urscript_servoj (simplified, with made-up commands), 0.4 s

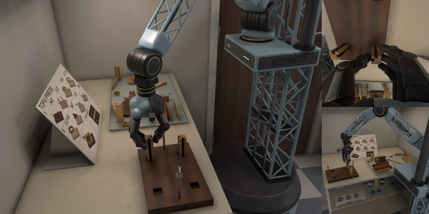R joints -40 50 -4 84 3 45 37, 672 471 119, 1 0 -100, 100 -2 1, 22, tips 0 -22 176, 30 20 178, 0 24 178, -30 20 178. Torso joints 580. Camera 752 1290 687, -13 -87 -48, -98 18 -4
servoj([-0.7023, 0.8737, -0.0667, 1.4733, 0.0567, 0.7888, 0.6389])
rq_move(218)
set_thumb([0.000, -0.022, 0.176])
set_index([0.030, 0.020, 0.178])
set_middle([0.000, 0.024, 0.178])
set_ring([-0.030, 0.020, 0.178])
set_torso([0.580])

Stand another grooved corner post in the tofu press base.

servoj([-0.7084, 0.8899, -0.0733, 1.4829, 0.0565, 0.7550, 0.6521])
rq_move(242)
set_thumb([0.000, -0.020, 0.175])
set_middle([0.000, 0.020, 0.177])
